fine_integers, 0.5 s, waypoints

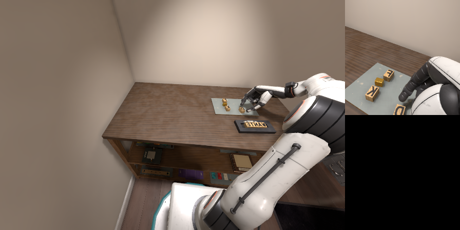R 614 -235 63, -12 47 -88, 97 24 -1, 23, tips 21 35 177, 22 98 178, 9 62 105, -14 57 94, -30 55 84. Base. Camera 21 164 546, 69 8 -72, 11 -99 0
61426,-23515,6292,-16689,-21335,-4216,2314,2128,3538,17689,2246,9803,17825,851,6161,10498,-1428,5694,9387,-3017,5523,8427,0,0,0

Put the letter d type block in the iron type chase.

62251,-23277,3790,-16698,-21336,-4217,2275,2134,3539,17694,2168,9732,17871,858,6133,10474,-1443,5708,9402,-2975,5519,8427,-1,-5,2
